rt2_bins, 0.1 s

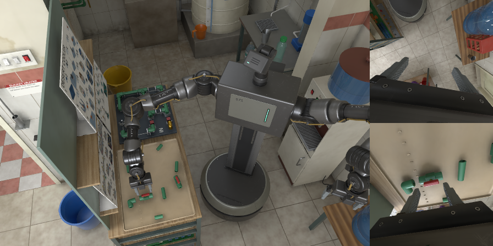R 572 -411 85, 16 12 -98, -59 81 0, 59. L 420 447 398, 0 0 -100, 0 100 0, 110. Camera 1038 70 1549, -53 -25 -81, -38 92 -3

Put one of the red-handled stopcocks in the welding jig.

0 129 128 126 128 129 129 119 128 128 128 128 128 128 0
